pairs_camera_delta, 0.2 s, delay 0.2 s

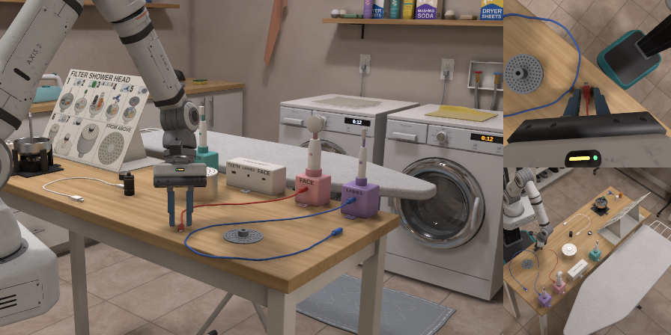R -151 113 1222, 3 99 -13, -99 1 -12, 24. Base. Camera 434, 2 -97 -25

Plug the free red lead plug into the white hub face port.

position x=+0 y=+4 z=+1 rotation rx=+0.1 ry=+0.0 rz=-0.1
